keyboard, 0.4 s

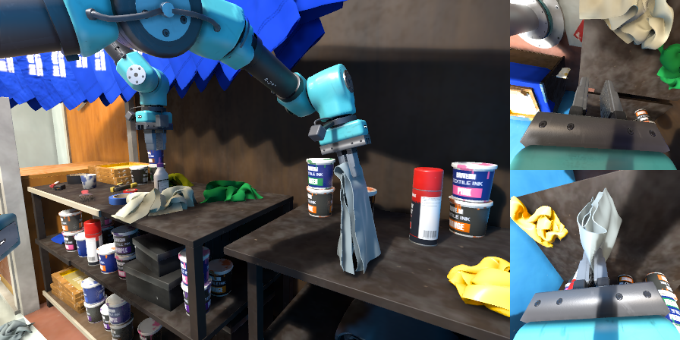R 210 89 564, 22 97 -15, -79 26 55, 4. L -306 37 808, -1 100 -1, 57 1 82, 22. Camera 999, 0 14 99, 100 2 0

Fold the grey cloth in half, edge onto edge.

R> a49 f32 w33 k5 l6 x4
